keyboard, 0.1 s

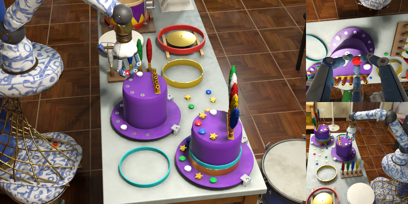R -126 1032 1438, 0 100 1, 47 -1 88, 20, tips 0 -19 146, 16 9 145, -15 9 145. Base. Camera 1260, -1 64 77, 100 2 0

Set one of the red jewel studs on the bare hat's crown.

> a1 f5 s5 x15
